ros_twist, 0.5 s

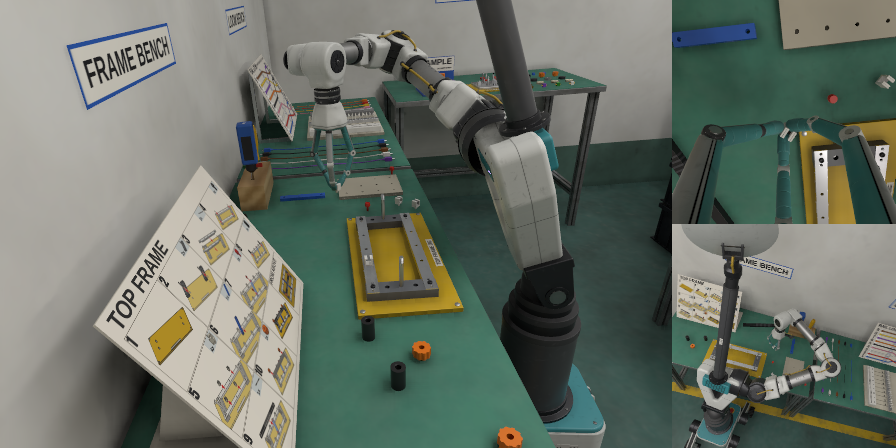R 469 -193 79, 0 -1 -100, -87 49 0, 4, tips 0 -7 199, 8 5 200, -9 4 200. Base. Camera 344 847 510, 11 -88 -46, -99 -9 -7

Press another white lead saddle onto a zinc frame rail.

twist: {linear: {x: -0.061, y: 0.165, z: 0.001}, angular: {x: 0.01, y: 0.03, z: 0.65}}
gripper: {position: 0.000}
thumb: {thumb_x: 0.000, thumb_y: 0.000, thumb_z: 0.000}
index: {index_x: 0.000, index_y: 0.000, index_z: 0.000}
middle: {middle_x: 0.000, middle_y: 0.000, middle_z: 0.000}
cmd_vel: {linear: {x: 0.000, y: 0.000}, angular: {z: 0.000}}
